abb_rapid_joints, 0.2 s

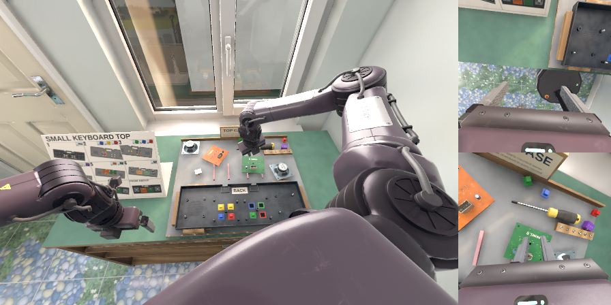R joints 90 58 -122 90 -59 -19 -49, 492 -420 88, 16 -29 -95, -17 -95 26, 24. L joints 104 32 -121 115 -64 2 139, 404 123 174, 0 0 -100, -50 -86 0, 110. Torso joints 768. Base. Head -33 51. Camera 119 -43 733, 52 -34 -78, -55 -84 0
T_ROB_R: MoveAbsJ [89.7,57.8,-122.4,90.2,-58.5,-19.4,-49.1], vmax, fine, tool0;
T_ROB_R: g_MoveTo 23.9;
T_ROB_L: MoveAbsJ [104.2,32.5,-120.9,114.6,-64.1,1.5,139.1], vmax, fine, tool0;
T_ROB_L: g_MoveTo 110.0;
Set_torso [767.7];
Set_base [0.0,0.0,0.0];
Set_head [-33.2,51.1];

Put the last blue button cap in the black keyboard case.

T_ROB_R: MoveAbsJ [86.7,57.8,-119.4,81.4,-52.1,-17.6,-44.5], vmax, fine, tool0;
Set_base [0.0,0.1,0.0];
